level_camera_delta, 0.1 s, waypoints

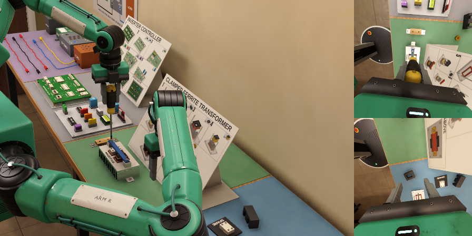R 9 741 1021, -1 100 1, 87 1 50, 60. L -178 698 1349, 0 100 0, 92 0 39, 31. Camera 922, 3 49 87, 100 -6 0

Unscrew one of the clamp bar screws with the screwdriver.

R500500500500500500500 L501500502499562500469
